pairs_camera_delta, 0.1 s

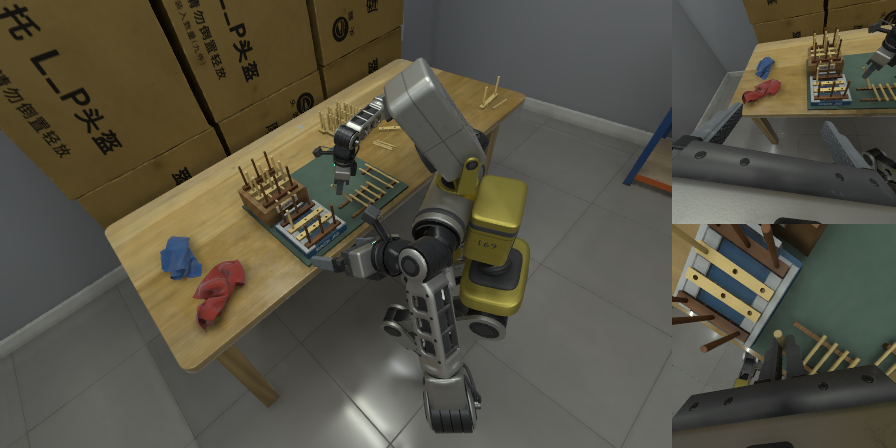R 11 -116 1167, -9 66 74, 2 -75 67, 7. L 9 57 713, -62 1 78, 75 -28 60, 110. Base. Camera 912, -13 -66 -74

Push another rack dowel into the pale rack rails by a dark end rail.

R: position x=-8 y=+2 z=-9 rotation rx=-1.3 ry=-9.2 rz=-0.4 grip=-7 | L: position x=+0 y=+0 z=+0 | base forward=+0 left=+0 turn_left=+0.0
